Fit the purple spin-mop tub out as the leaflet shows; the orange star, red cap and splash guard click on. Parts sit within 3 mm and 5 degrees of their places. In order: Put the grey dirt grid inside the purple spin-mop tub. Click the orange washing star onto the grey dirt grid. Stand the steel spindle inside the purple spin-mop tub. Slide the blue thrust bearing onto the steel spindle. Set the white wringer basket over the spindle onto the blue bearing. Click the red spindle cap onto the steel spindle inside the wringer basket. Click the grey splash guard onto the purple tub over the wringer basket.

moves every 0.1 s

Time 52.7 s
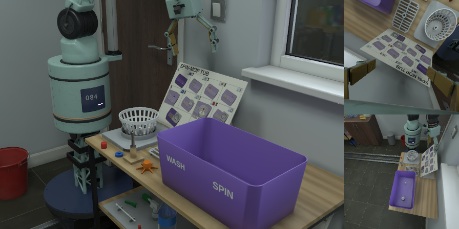C521 R525583641524597506417517553176e441408671

hold
B500498501
B500493502
B500486504
B500479507
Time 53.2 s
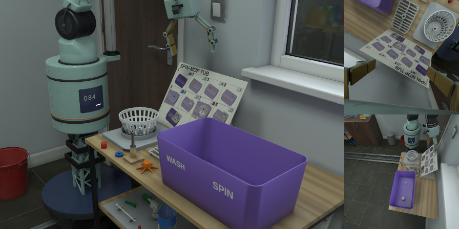C521 R523583640523597506416517552176e439408670

B500472510
B499465512
B499459513
B499454515
B498448517
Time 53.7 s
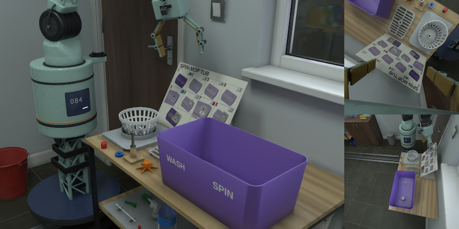C521 R510583634523597507414517548176e426408661

B497443519
B496439521
B494436522
B493433522
B493430523
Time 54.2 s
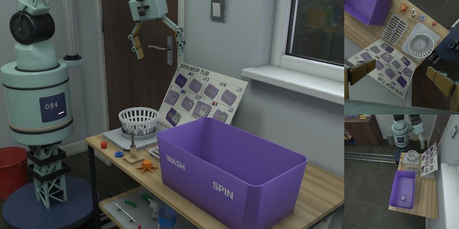C521 R488583624523597509411517541176e403408645

B491429524
B489429524
B488429524
B487429524
B486431523
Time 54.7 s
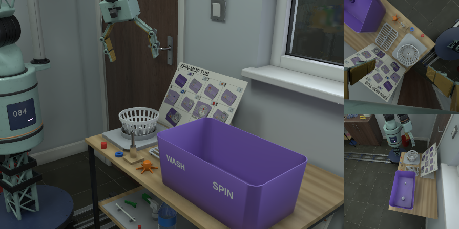C521 R462583614522597511407517533176e376408626

B486434522
B485437521
B485441521
B485445519
B486450517
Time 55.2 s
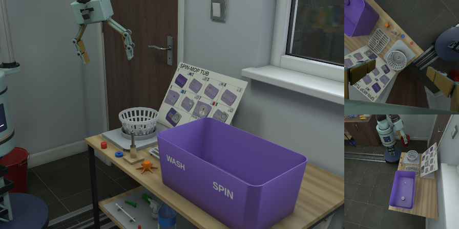C521 R439583604521597512405517526176e352408610

B487455516
B487460514
B489467512
B491473509
B493480507
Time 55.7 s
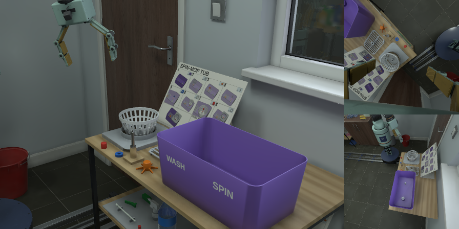C521 R425583599521597514404517522176e336408600

B495486505
B498493503
hold
hold
hold
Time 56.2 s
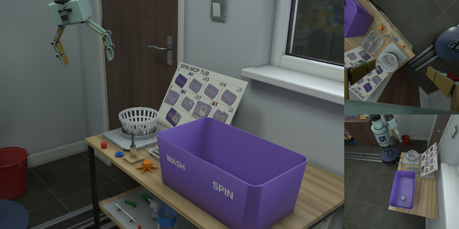C521 R423583598520597514404517521176e334408598

hold
R509506498499496500460
R518513496497491500460
R528522494496486500460
R532524493495484499500
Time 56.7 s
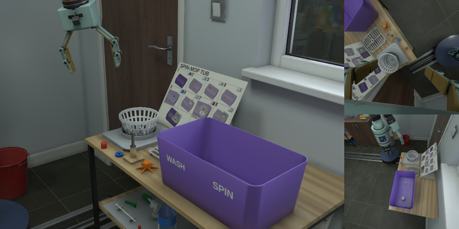C521 R431589597518598513402517506159e343412597

R535526492494483498460
R535525492494483498460
R535525492494482497460
R536526492494482497460
R536526493493482497460
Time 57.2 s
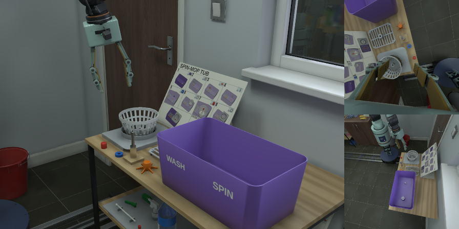C521 R450602592515598509406517472087e364424595

R536526493493483497460
R536526493494483496500
R536525492494483496500
R536525492494482496500
R535526493494482496500
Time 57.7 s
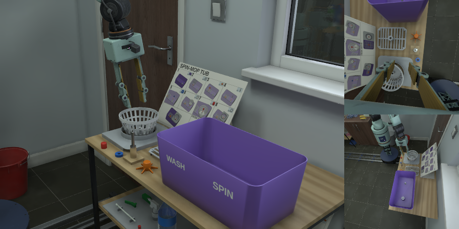C521 R468616588516599504420515441054e382437594

R535526492493483496500
R536526492493483496500
R536526492493482496500
R536526492494482496500
R536525492493482496500
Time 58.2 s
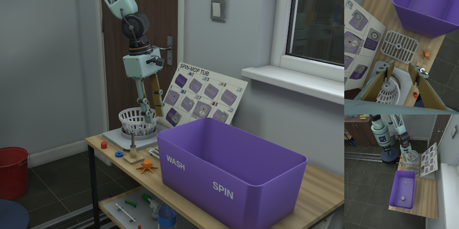C521 R487630584519598499444510418054e398452593

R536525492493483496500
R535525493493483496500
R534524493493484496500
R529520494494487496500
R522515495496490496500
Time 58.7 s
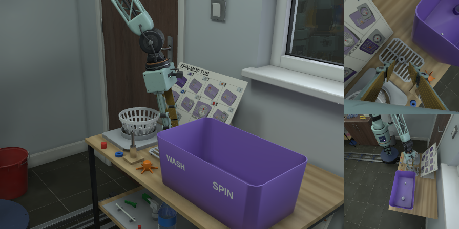C521 R504642581522597495470502405054e410468593

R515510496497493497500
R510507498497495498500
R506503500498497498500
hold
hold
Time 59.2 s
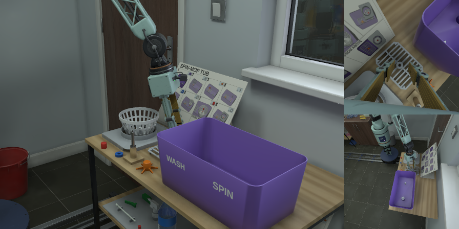C521 R507645580524597494476500403054e412472593

hold
hold
R497494506500499500500
R494489513
R493493515500498500500
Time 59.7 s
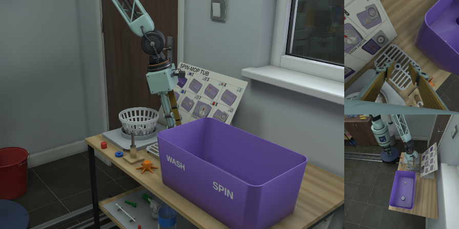C521 R506642583525597494477500403054e411469594

R494505513500497500500
R497514507
R500514503
R501509500500499500500
hold
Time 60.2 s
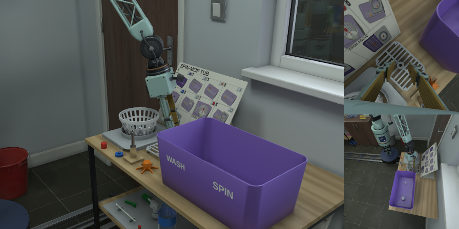C521 R505647586525597494480500402054e412471596

hold
hold
R500509501
R500516503
R501520502
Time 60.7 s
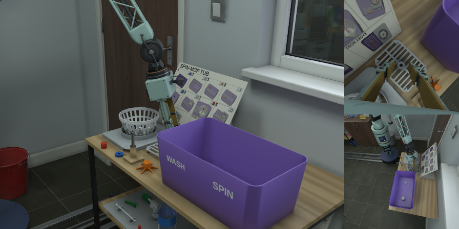C521 R505651586525597495480500402054e414473596

R502517501
R502513500
R501512500
hold
hold
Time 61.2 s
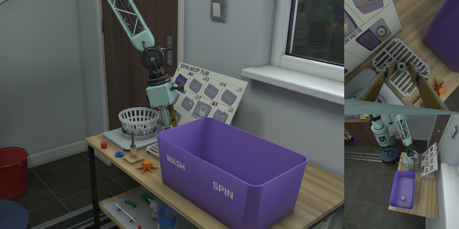C521 R505657586525597495480500402054e417478596

R500500500
R500500500500500500460
R500500500500500500460
R500500500500500500460
R500500500500500500460
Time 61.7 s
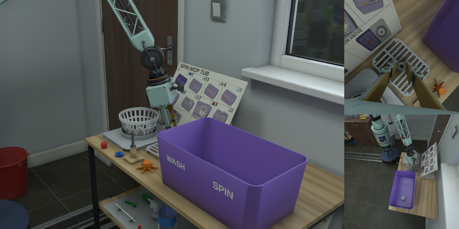C521 R505657586525597495480500402031e417478596

R501500500500500500467
hold
R500498500
R500489500
R500479500
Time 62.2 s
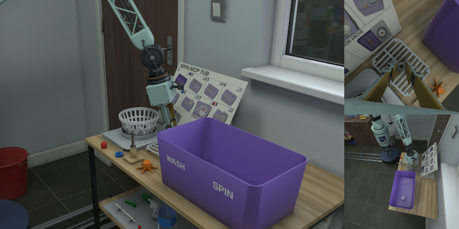C521 R506655586526597495480500402030e416477596

R500475500
R500479500
R500488500
hold
hold
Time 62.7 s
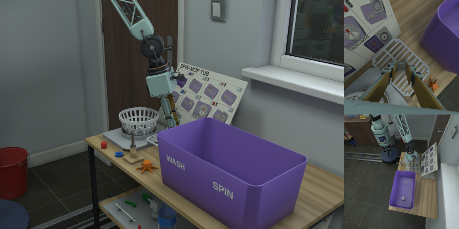C521 R506647586525597495480500402030e412471597

hold
R500487500
R500473499
R500457497
R502450494500501501500
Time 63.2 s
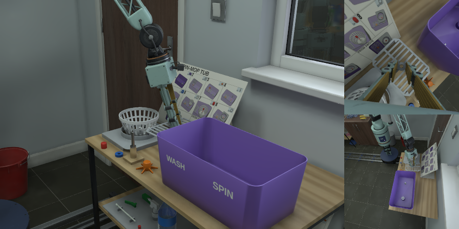C521 R506634586526596494480500402030e408465597

R504448490
R506448486
R508451480
R510454474499501500500
R513461467
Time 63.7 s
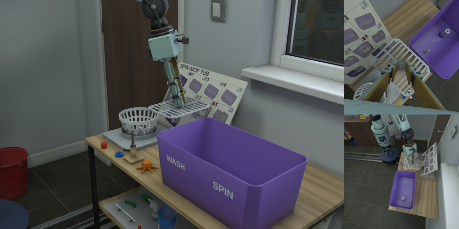C521 R510609576525597494479499402030e398453593

R517469460499501500500
R518478454
R520486452
R520495450499501499500
R520502449499502499500
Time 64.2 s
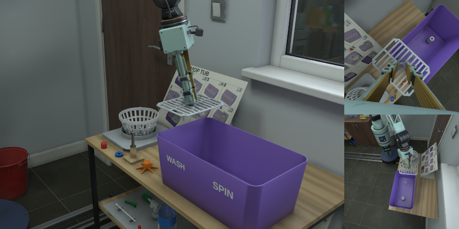C521 R519600552523597494478499402030e400457581

R520510451
R518516453
R516528460499501498500
R513540469
R509549478
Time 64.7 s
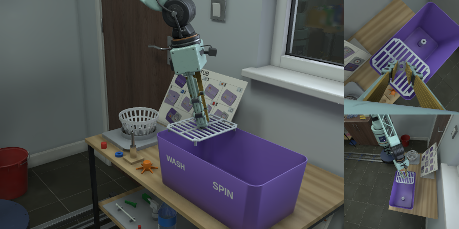C521 R528613531523597494477500403030e408473567

R505553486499500498500
R502552493
R501551497
R500544499
R500535500500501499500
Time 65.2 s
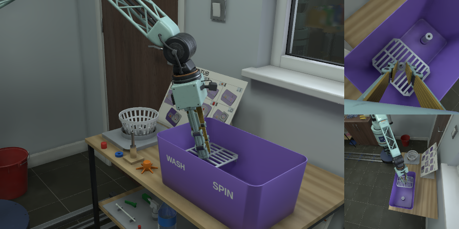C521 R529639528524597494477500403030e416488563

R499523501
R499516501
R499508501
hold
hold
hold
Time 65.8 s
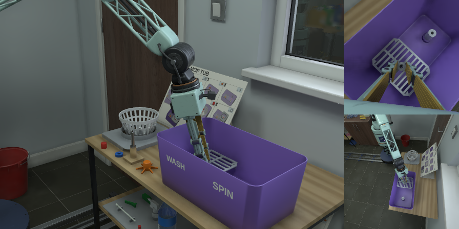C521 R529644528525597494476500403030e417492562

R500505500
R500509500500499500500
R500513500
R500513500
R500515500
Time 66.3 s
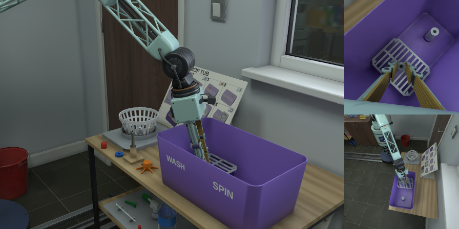C521 R529649528525597494477500403030e419495562

R500518500
R500516500
R500513500
hold
hold
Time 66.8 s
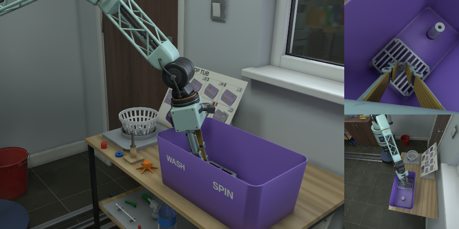C521 R529656528525597494477500403030e420499561

R500501500
hold
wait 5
R500501500500500500517
hold
hold
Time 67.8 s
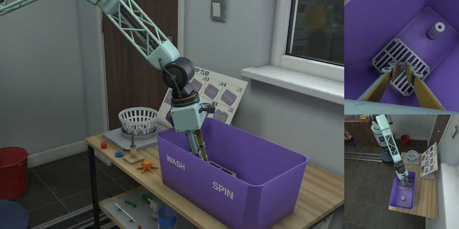C521 R529656528525597494477500403034e420500561

hold
hold
hold
R499492501
R497479501
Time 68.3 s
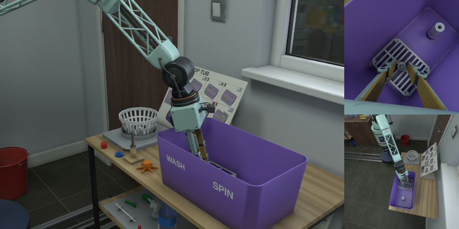C521 R529654528525597494477500403048e420499561

R495462502501501499500
R493451502502501498500
R490445503503501497503
R488443504504502496500
R484445506504502496500
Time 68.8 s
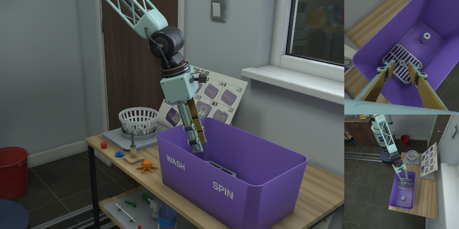C521 R524628530532595496474505404051e410478563

R480447508504502495500
R473454513503502495500
R465464517502503495500
R457479521501503496500
R452495523500504497500
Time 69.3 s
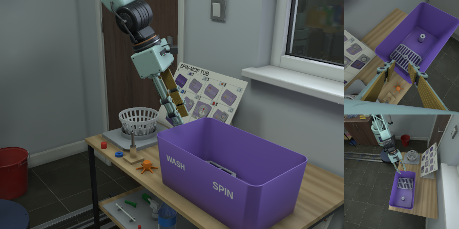C521 R508610537541591497471510405051e392452567

R449506525499504498500
R450514526499505500500
R453522524498505501500
R458532521497505502500
R464543517497505503500
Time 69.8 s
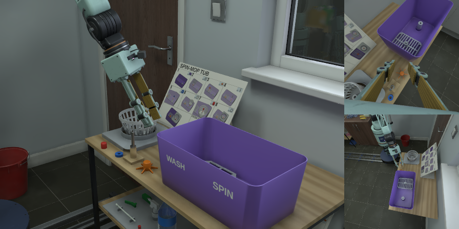C521 R483619550543589488461506408051e385443576

R472554511497504504500
R480558504497504504500
R491552501498504504500
R497542499498503503500
R501530498499502502500
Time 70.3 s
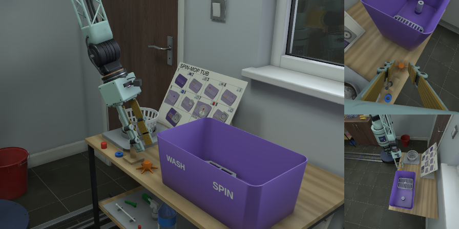C521 R477644552538591482455501411051e399457578

R501516499
hold
R501501500
hold
hold
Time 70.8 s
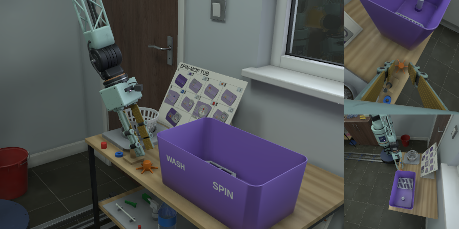C521 R477647551538591481455500411051e402461577

R502510499
R504520498
R505526498
R504521498
R503516498
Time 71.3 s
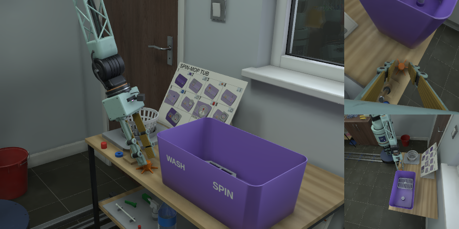C521 R479656550537591481455500411051e407468576

R503513499
R502506500
hold
hold
R500500500500500500460
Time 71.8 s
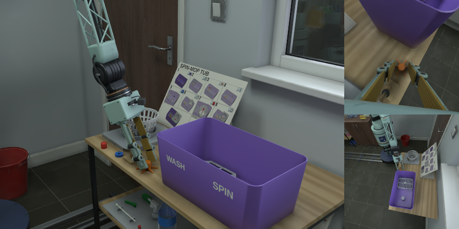C521 R480659550538591481455500411051e409471575

R500501500500500500460
R500500500500500500460
R500500500500500500460
R500500500500500500468
hold
